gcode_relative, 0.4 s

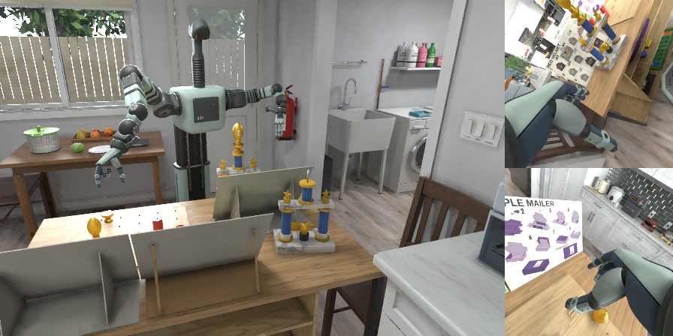R 542 -564 1076, 36 0 -93, 0 -100 0, 43, tips 12 1 104, 12 77 105, 5 36 62, -8 34 56. L 218 401 1048, 0 1 -100, -77 64 0, 81, tips 13 10 103, 18 -89 104, 3 -90 105, -11 -90 102. Base. Camera 1669 -724 1507, -79 51 -34, 55 84 1

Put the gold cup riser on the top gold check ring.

T1 G91 G1 X-11.0 Y1.5 Z-1.6 A0.1 B0.3 C-1.3 S43.2
T2 G91 G1 X0.0 Y-0.3 Z0.1
